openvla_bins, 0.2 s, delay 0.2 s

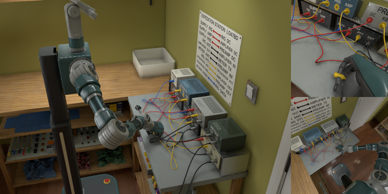R 49 212 1659, -12 64 76, 93 -20 32, 1, tips 19 34 107, 21 56 108, 6 45 63, -10 43 56, -22 41 51. Base. Camera 1031, -1 -86 -51

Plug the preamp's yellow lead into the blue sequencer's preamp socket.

128 128 129 128 128 128 0 126 120 131 129 135 132 128 128 128 128 128 128 128 128 128 128 128 128
